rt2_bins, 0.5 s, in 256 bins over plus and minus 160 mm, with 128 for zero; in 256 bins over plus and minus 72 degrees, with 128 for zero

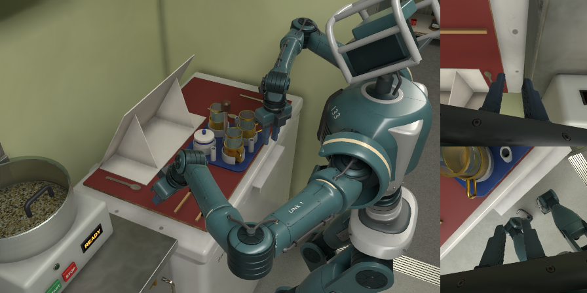R 321 -55 148, 4 0 -100, -53 -85 -2, 26. L 505 306 146, 53 -8 -85, 25 97 7, 26. Base. Camera 0 1001 1007, 33 -70 -63, -91 -42 -1

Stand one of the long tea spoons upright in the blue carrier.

0 128 128 128 128 128 128 196 128 128 128 128 128 128 194 105 147 101
